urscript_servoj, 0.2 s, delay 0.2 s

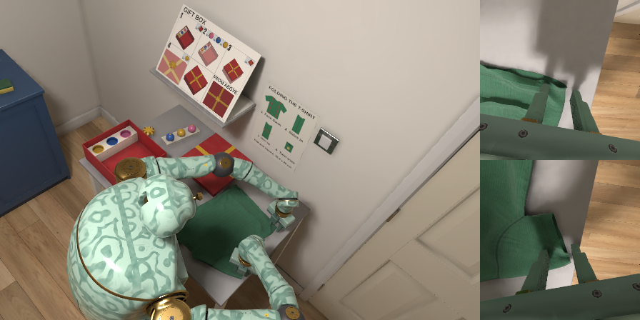R joints 104 25 -112 114 106 -82 68, 419 -77 803, 0 1 -100, 72 -70 -1, 34. L joints 103 0 -120 46 -90 81 -145, 633 58 806, 0 -1 -100, 31 -95 1, 33. Torso joints 240. Base. Camera 20 -467 2097, 36 53 -77, 91 -38 16
servoj([1.8069, 0.4312, -1.9534, 1.9866, 1.8470, -1.4398, 1.1875]) # right
rq_move(176) # right
servoj([1.7936, 0.0063, -2.1022, 0.7966, -1.5731, 1.4215, -2.5271]) # left
rq_move(179) # left
set_torso([0.240])
set_base([0.000, 0.000, 0.0000])

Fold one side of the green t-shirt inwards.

servoj([1.7932, 0.4291, -1.9585, 1.9804, 1.8282, -1.4325, 1.1879]) # right
servoj([1.7805, 0.0014, -2.1035, 0.7845, -1.5752, 1.4129, -2.5280]) # left
set_base([0.000, 0.000, 0.0005])
